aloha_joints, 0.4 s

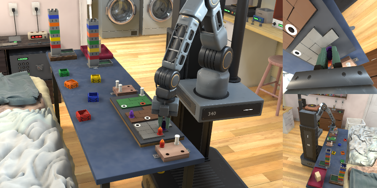R joints 56 22 129 0 30 -31, 256 -287 47, 0 0 -100, 42 91 0, 15. Torso joints 359. Base. Camera 1347 -699 707, -87 25 -42, 27 96 3
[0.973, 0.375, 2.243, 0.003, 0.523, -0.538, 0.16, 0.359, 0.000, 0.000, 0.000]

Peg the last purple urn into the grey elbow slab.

[0.974, 0.435, 2.237, 0.005, 0.471, -0.541, 0.00, 0.358, 0.000, 0.000, 0.000]
